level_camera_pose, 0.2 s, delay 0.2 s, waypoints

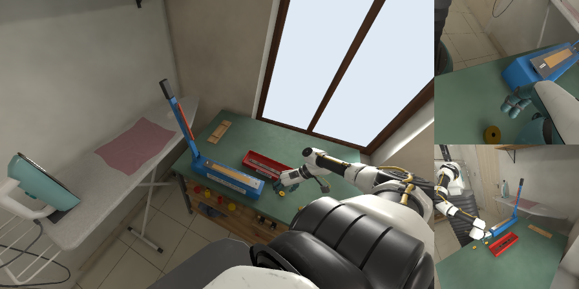R 330 746 393, 0 100 -1, -100 0 0, 55, tips 15 12 125, 24 82 126, 7 81 126, -10 40 66, -22 39 59. Base. Head -33 46. Camera 793, 0 72 69, 100 0 0
R582687348500600499400500500055t500500500i500500500m500500500r500500500l500500500 B500500500 E500500

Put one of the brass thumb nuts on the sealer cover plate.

R582690348500600499400500500044t500505500i500495500m500494500r500500499l500499499 E503499
